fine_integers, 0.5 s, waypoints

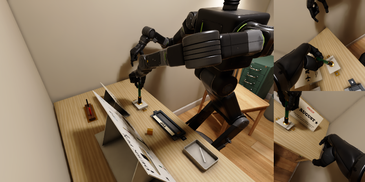R 370 -307 172, 0 0 -100, 95 30 0, 42, tips 15 8 124, 15 85 126, 6 44 74, -10 40 66, -22 39 60. L 418 -52 145, 0 1 -100, -30 95 1, 5, tips 16 -36 124, 24 -55 125, 6 -57 125, -10 -42 56, -22 -42 51. Base. Camera 596 679 633, -18 -80 -57, -97 23 -3
37019,-30741,17200,18530,25343,-35,4159,1508,802,12427,1491,8548,12554,596,4375,7432,-999,3995,6609,-2167,3862,5959,41785,-5173,14488,-4724,31048,84,502,1553,-3637,12365,2421,-5533,12521,580,-5744,12531,-1028,-4199,5595,-2181,-4178,5115,0,0,0

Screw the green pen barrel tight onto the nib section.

37006,-30671,17212,18519,25344,-36,4188,1519,781,12426,1498,8589,12548,572,4339,7407,-1003,3987,6611,-2122,3876,5902,41922,-5144,14504,5906,30861,98,0,1689,-5359,11762,2177,-4673,12208,554,-4785,12095,-1027,-4351,5521,-2138,-4177,5099,-3,9,-1
